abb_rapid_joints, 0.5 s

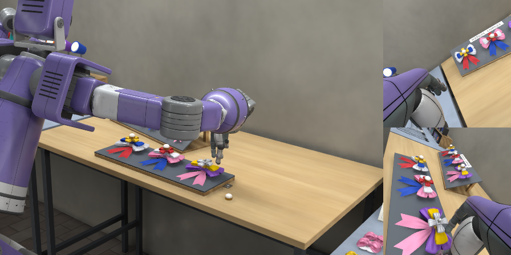R joints 96 89 -72 99 119 -59 -48, 442 -380 95, -6 5 -100, 64 77 0, 20, tips 15 22 124, 15 71 125, 6 44 74, -10 40 66. L joints 27 72 43 129 80 -99 26, 387 381 249, 0 0 -100, -100 0 0, 96, tips 15 12 123, 21 -106 124, 4 -106 125, -13 -107 122. Torso joints 366. Base. Camera -797 -1233 690, 75 58 -32, 62 -79 3
T_ROB_R: MoveAbsJ [96.3,88.7,-72.1,99.3,118.8,-59.3,-48.3], vmax, fine, tool0;
T_ROB_R: g_MoveTo 20.2;
T_ROB_R: Set_thumb [14.9,22.1,124.2];
T_ROB_R: Set_index [15.4,71.2,125.1];
T_ROB_R: Set_middle [6.4,43.5,74.2];
T_ROB_R: Set_ring [-10.0,40.3,66.1];
T_ROB_L: MoveAbsJ [27.2,72.0,43.3,129.0,80.1,-99.2,26.1], vmax, fine, tool0;
T_ROB_L: g_MoveTo 96.0;
T_ROB_L: Set_thumb [15.0,12.0,123.1];
T_ROB_L: Set_index [21.1,-105.7,124.2];
T_ROB_L: Set_middle [4.0,-106.2,125.3];
T_ROB_L: Set_ring [-12.6,-106.9,121.5];
Set_torso [365.9];
Set_base [0.0,0.0,0.0];

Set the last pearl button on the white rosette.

T_ROB_R: MoveAbsJ [98.7,83.5,-81.9,73.1,131.7,-75.6,-75.9], vmax, fine, tool0;
T_ROB_R: g_MoveTo 20.6;
T_ROB_R: Set_thumb [15.0,21.8,124.1];
T_ROB_R: Set_index [15.3,71.4,125.1];
T_ROB_R: Set_middle [6.4,43.7,74.9];
T_ROB_R: Set_ring [-10.0,40.2,66.8];
T_ROB_L: MoveAbsJ [27.1,71.9,43.3,129.0,80.0,-99.2,26.0], vmax, fine, tool0;
Set_base [0.2,-0.2,0.0];
